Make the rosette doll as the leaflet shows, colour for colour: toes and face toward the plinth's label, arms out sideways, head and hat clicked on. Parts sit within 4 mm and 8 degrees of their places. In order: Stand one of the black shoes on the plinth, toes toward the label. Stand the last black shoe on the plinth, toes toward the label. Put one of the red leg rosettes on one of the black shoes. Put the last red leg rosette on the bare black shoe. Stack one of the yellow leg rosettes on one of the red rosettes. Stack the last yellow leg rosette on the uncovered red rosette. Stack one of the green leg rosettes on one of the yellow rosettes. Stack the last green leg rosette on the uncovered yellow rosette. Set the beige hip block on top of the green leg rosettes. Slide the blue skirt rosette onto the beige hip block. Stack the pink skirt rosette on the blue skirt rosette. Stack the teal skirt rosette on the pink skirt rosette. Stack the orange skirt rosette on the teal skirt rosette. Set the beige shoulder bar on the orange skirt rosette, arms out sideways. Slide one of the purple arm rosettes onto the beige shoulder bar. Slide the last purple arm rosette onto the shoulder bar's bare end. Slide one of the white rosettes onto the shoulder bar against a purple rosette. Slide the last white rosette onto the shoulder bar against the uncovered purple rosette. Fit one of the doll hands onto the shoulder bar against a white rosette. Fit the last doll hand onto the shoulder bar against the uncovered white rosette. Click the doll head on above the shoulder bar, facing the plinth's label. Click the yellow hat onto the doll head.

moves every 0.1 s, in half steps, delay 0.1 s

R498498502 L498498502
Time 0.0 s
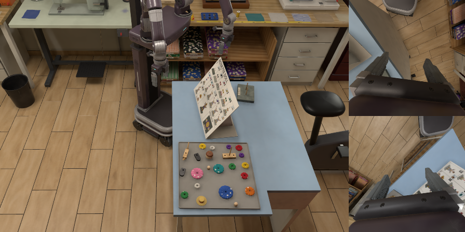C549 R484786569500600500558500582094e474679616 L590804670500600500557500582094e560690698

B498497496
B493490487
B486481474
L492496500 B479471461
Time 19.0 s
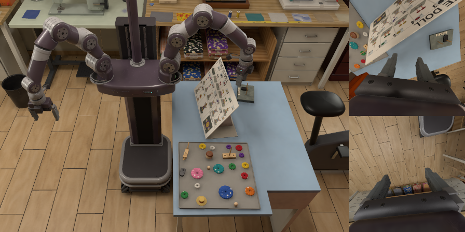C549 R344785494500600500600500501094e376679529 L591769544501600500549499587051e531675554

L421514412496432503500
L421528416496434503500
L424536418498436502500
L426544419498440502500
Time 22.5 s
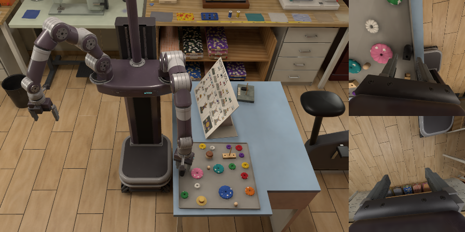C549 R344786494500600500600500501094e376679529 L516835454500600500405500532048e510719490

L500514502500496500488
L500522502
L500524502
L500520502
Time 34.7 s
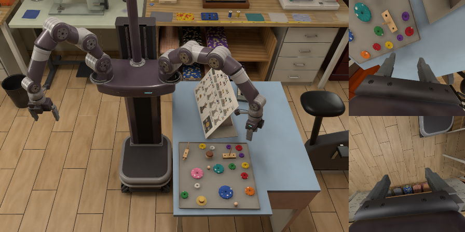C549 R344785494500600500600500501094e376679529 L603809477510599494556499583060e554712517

L485574415493508493500
L485572415493508493503
L483570416493508493500
L483568418493508493500
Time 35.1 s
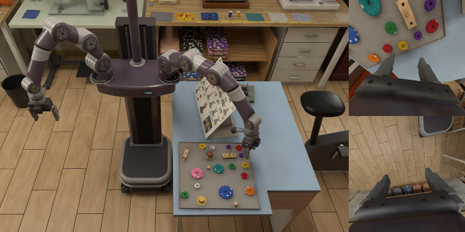C549 R344785494500600500600500501094e376679529 L600824459514599490561500579063e552729506

L485556429493506493500
L490542441
L493526458
L495514476
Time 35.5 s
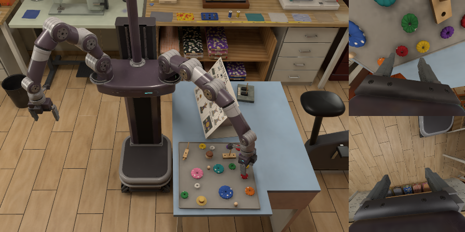C549 R344785494500600500600500501094e376679529 L598833447516598488563500578063e550744501

L498504488
hold
hold
hold
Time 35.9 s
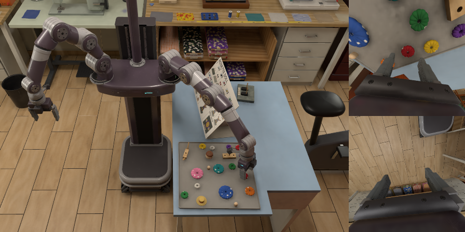C549 R344785494500600500600500501094e376679529 L598835445516598487563500578063e549746500

hold
hold
hold
L499498504
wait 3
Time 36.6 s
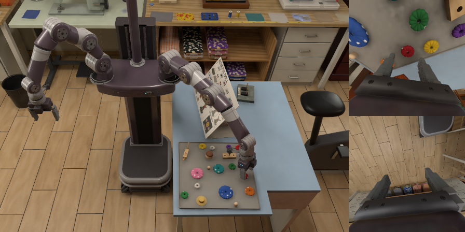C549 R344785494500600500600500501094e376679529 L598835445516598487563500578063e549746500

L498508502500500500493
L499518504500500500489
L499526504
L500526502
L498522502
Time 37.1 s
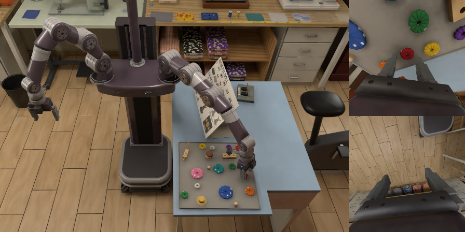C549 R344785494500600500600500501094e376679529 L598839446516598487563500578052e549751501

L498512500
L498504500
hold
hold
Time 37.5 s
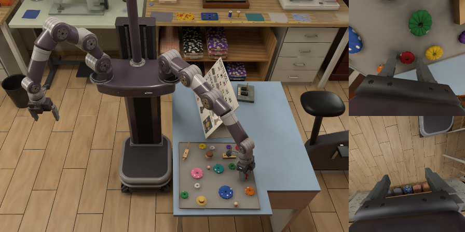C549 R344785494500600500600500501094e376679529 L598842445516598487563500578052e549753501

L500498502500500498480
hold
hold
hold
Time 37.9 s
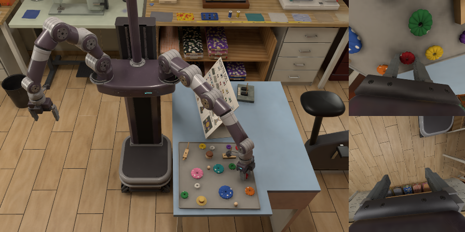C549 R344785494500600500600500501094e376679529 L598842445517598487563500578039e549753500

L498494502
L498484502
L501472506500500500490
L513458526500502502500
L528448547503502505500
